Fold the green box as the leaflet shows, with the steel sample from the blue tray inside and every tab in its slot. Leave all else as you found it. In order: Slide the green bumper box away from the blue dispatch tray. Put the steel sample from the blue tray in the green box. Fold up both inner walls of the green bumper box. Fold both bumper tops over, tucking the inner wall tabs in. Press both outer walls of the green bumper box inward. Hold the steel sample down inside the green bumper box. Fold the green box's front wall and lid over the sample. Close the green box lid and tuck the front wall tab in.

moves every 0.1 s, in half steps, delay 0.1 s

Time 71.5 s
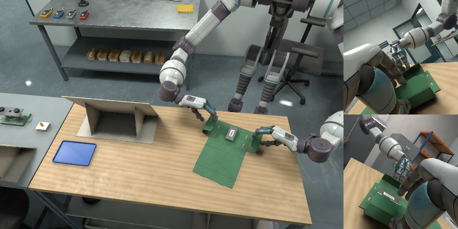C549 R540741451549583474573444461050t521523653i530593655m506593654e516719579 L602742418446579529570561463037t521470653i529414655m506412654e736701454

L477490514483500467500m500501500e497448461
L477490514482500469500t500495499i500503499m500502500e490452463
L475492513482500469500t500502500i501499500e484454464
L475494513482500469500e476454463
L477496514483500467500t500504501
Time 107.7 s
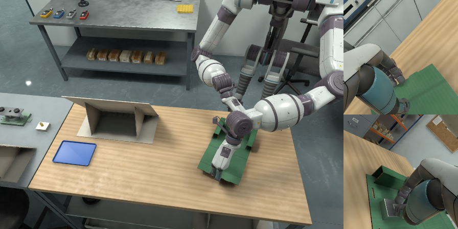C549 R578750441498593463551470419000t522551652i529572655m506571654e545740585 L547739380503600505547494588037t521468653i530412656m506409657e669676433

Rt501479505 L518452537479500512500i500509498m500516495
Rt500478505 L520460542477500514500m501517495
Rt500478504 L523468547472500514500i500507499m501516495
Rt499477504 L524476551470500516500i500507499m501517494
Rt499477504 L524482551472500516500e556520503
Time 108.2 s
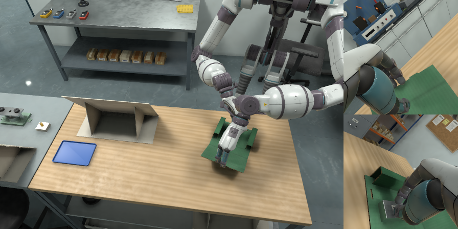C549 R578750441498593464551469419003t523548652i529572655m506571654e545740585 L551727388490598480546522586034t521468653i530415655m506412656e685677431

Rt499476504 L524488550472500514500i500508498m501518493e549520505
Rt499475504 L523492547472500514500m501519493e541524509
L517500539480500510500m501519493
Rt499474504 L509510524m501519493
Rt499474504 L495522496508500494500
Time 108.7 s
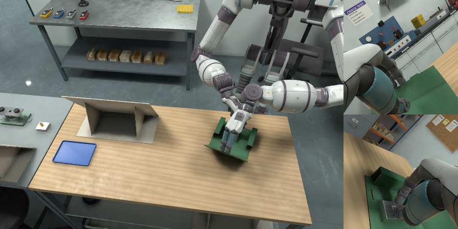C549 R578750441498593463551469419003t522548652i529572655m506571654e546740585 L555721396478589460542546579032t521468653i530417654m506414655e693681432

Rt499473504 L477536466525500487500m500519493
L467544446535498482500e447474490
Rt499473504 L465546443538498478500m500520493
Rt499472504 L470542449538500478500i500504499m501519493
L473540454538500480500i500502500
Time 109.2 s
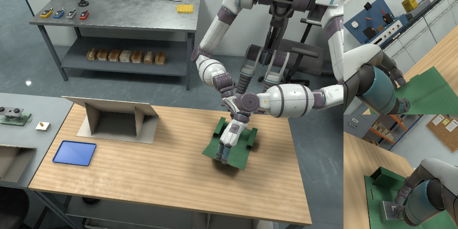C549 R578750441498593464550470419004t522547653i529572655m506571654e546740585 L550728386489597478545524586028t521467653i530421654m505418654e685677431

Rt498472504 L476538457538500480500i500499501m501514494
Rt498472504 L477540461537498482500i500495501m501511495
Rt498472504 L478540464535498482500i500495501m501507497
Rt498472503 L479542466535498482500m501503499
Rt498472503 L480540471533500481500m501500500
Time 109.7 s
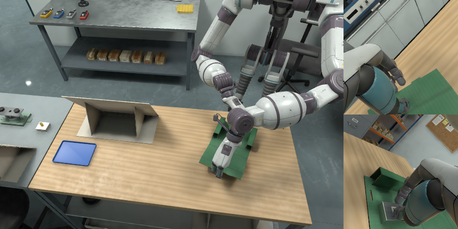C549 R578750440498593463550470419006t522545653i529572655m506571654e546740585 L545738376507599512546486588024t521467653i530417655m507429649e661673433

Rt498472503 L483542474533500481500i500499500m500494502
L486534479526500485500m499489504
L491520489515500492500m499489504
Rt498474503
hold
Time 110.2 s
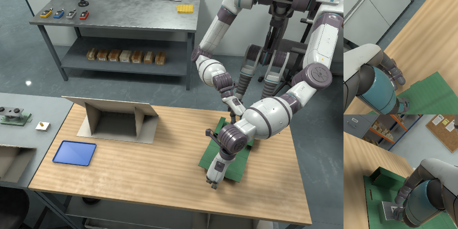C549 R578750441498593463550469419007t521544653i529572655m506571654e546740585 L542744373516594531544465583030t521467653i530416655m506418654e642670439

Rt498475503
Rt499476503
Rt500478503
L497508497
Rt500479504 L499510496
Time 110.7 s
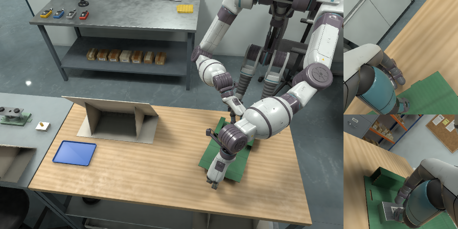C549 R578750441498593463550470419009t520543653i529572655m506571654e546740585 L543744373516594530544466583031t521467653i530416655m506417654e642670439

Rt500480504
hold
Rt501480503
Rt501481503
hold
Rt502481502 L502508501500498500500
L508510507500496500500e522502490
Rt502482502 L514512517
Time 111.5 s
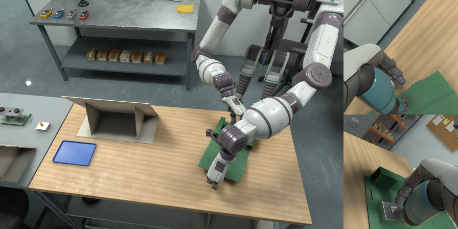C549 R578750441497593464551470419007t521544653i529572655m506571654e545740585 L543745374515594530544466583031t521467653i530416655m506417654e644670439

L516504524500498500500
L514490528
Rt502483504 L512468523
L511442524
Rt502484504 L518426537500500500500
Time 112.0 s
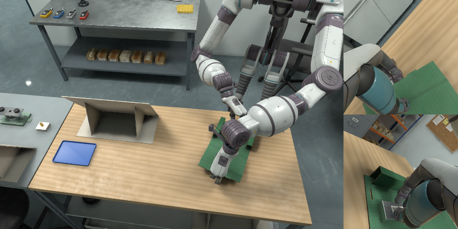C549 R578750441497593464551470419007t521544653i529572655m506571654e545740585 L547741380515594530542467584031t521467653i530416655m506417654e655670434

R498526499t502484503 L528422553495500503500e575478469
L535430563492500506500e585482470
Rt502484503 L538444573487500507500
L539456577485500508500i500501500
L538470579480500510500
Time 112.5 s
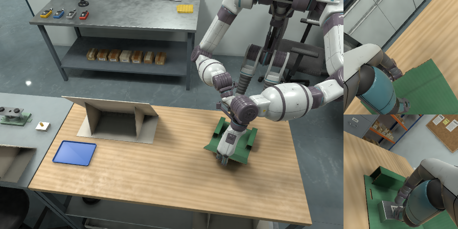C549 R578750441497593464551470419007t521544653i529572655m506571654e545740585 L555724394511597521543477587032t521467653i530416655m506416654e676667428

Rt502485503 L541482578477500514500
L531494560480502510500e558508497
L514498529
Rt503485503
hold
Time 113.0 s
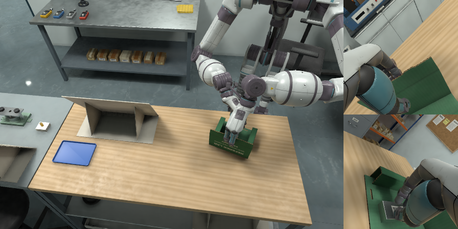C549 R578750441497593464551470419006t520545653i529572655m506571654e545740585 L561720408502600505545495589032t521468653i530416655m506416654e688669428

hold
Rt503485503 Li500502499m499502500
Lt501489500i500499500m500499500
Rt503486503 Lt503480496
Lt504475492i500506500m500507500
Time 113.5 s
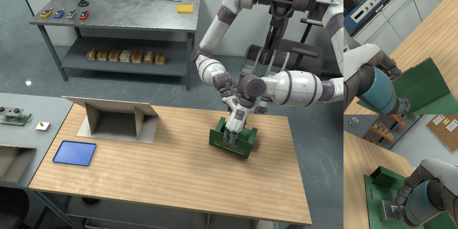C549 R578750441497593464551470419006t521545653i529572655m506571654e545740585 L561720408503600506545493589027t522463654i530415655m506415654e688669428

Lt504475491m500509500
Lt504479491i501506500
Lt503484493i501503500
Lt503482491
Lt503481489
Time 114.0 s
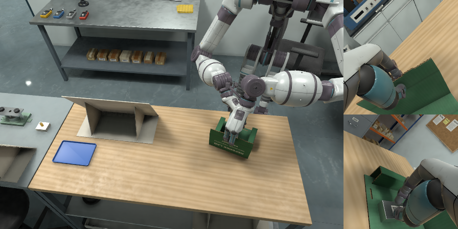C549 R578750441497593464551470419006t521545653i529572655m506571654e545740585 L561720408503600506545493589000t526438646i531419655m506420656e688669428

L498504499t502481489
Rt503487503 Lt502483490m500506498
Lt502485490i499506499
Lt503486491m500508498
Rt504487503
hold
L504490508497498503500
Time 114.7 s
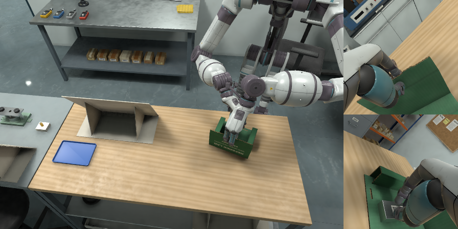C549 R578750441497593464551470419006t521545653i529572655m506571654e545740585 L561720408503600506546494589000t526433644i530416656m505417656e688669428

L512468523487498507500
L524452545480500510500
L534450565475500513500e542492499
L542462580472500514500e544502501
L547472592472498516500e540514506
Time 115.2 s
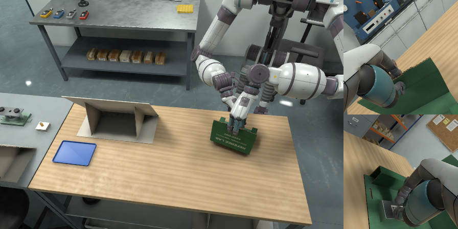C549 R577750441497593464551470419006t522545653i529572655m506571654e545740585 L566712418495599491545510589000t526433644i530416656m505416657e694668427

L548494595470498516500e532530510
Rt503487503 L545508590467500517500e525536514
L533514567475500513500e515532513
L516504534487500507500e504516508
Le496502501
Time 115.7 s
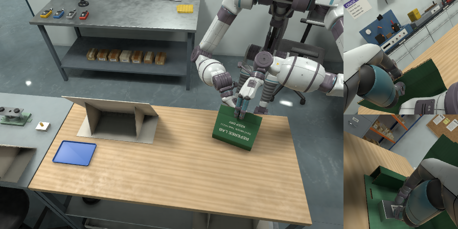C549 R578749441497593464551470419006t522545653i529572655m506572654e545740585 L576712437482593467542538583000t526434644i530416656m505416657e703676430

hold
hold
hold
hold
R498518499 L490504484503498499500t502490494i500505499m500506498
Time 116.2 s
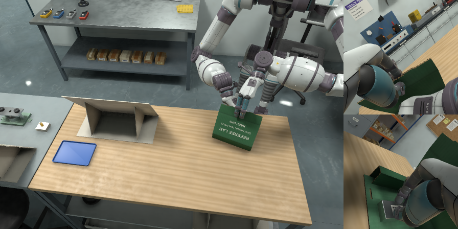C549 R577749441497593464551470419006t522545653i529572655m506572654e545740585 L576712437483593467542537583000t526434644i530416656m505416657e703676430

R497508501 L484506470507498498500t501497499i500502500m500502500e495490496
R498488512500496500500 L487506473508500496500t500501500i500499500m500499500e497488497
R496466526500494500500t502488503 L497504491508500496500e501490498
R482450538502490501500t500496501 L503506503508500496500t500501500i500499500m500499500
R461442544504488499500t498508499 L505502506508500496500t500501500i500499500m500499500
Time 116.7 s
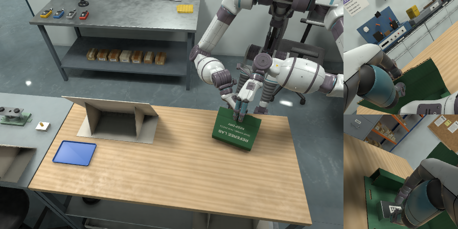C549 R577745444498593464553471420018t524533656i529572655m506572654e543739586 L574713433485595471543532584001t526435645i530414657m505414657e702674430

R430456543509486497500t497511498e419448519 L503504505508500496500t500503500i500497499m500497499
R407478542514484494500t498509498 L503504505508500496500t498518504i500496498m500495498
R391490539516482495500t499505498 L504504508506500495500t496528506i499495498m501494497
R389496541516482495500 L505504510506500495500t496530507i499495499m501494498
R389494541516484495500 L505502510507500498500t497525504i500493499m501493499
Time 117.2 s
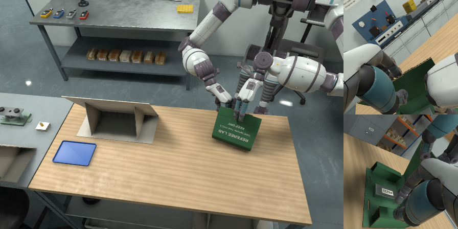C549 R555737456505596474563477426007t522545653i529572655m506572654e522725592 L575713435489597477544526586033t523460651i530408655m506407655e702673430

R396494537516486495500 L504502508507498498500t499519503i500491500m500492500
R432496523512490495500 Lt499516501i500488500m500491500
R470500509 Lt500513501m500492500
Lt500508500i500497500
Li500501500
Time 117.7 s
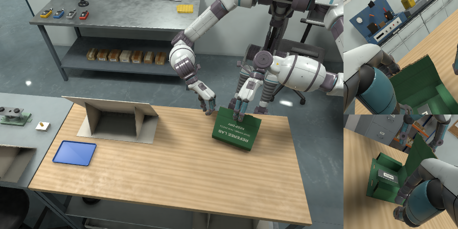C549 R540736461509598481568480429007t522545653i529572655m506572654e514718594 L576713436490597480543523587070t521485654i530395655m506395655e701673430

Li500503500
Lt500501500
Li500502500m500501500
R502504501 L501498503i500502500m500502500
L503498503m500503500
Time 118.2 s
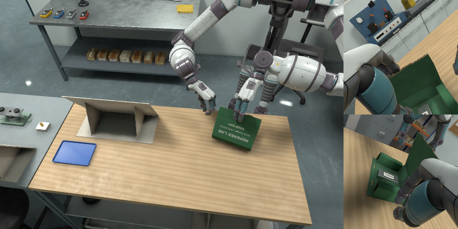C549 R540736461509598482568480429007t522545653i529572655m506572654e514718593 L576713436490597480543523587070t521486653i530397655m506395655e701673430

Lm500502500
hold
hold
R485506468511490499500 L507514511503500499500
R469508438520478496500 L514528523505500497500
R458506413527472494500 L516538528508500494500
